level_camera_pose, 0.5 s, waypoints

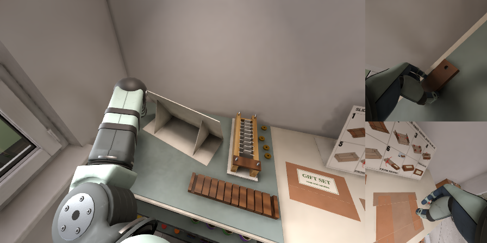R 737 470 103, 9 100 3, 93 -10 36, 6, tips 13 26 105, 13 52 106, 5 37 62, -8 34 55. L -324 658 556, 0 100 0, 99 0 -16, 24, tips 13 -14 104, 12 -66 105, 6 -37 55, -8 -34 50. Base. Head 42 45. Camera 684, 0 71 71, 100 0 0
R684617276509600503593490536006t500500500i500500500m500500500r500500500 L419664389500600500599500484024t500500500i500500500m500500500r500500500 B500500500 E500500

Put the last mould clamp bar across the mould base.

Rt500499499i500501499m500500499r500500499 L418639389501600501590500457010t500491499i501511498m500499498r500499497
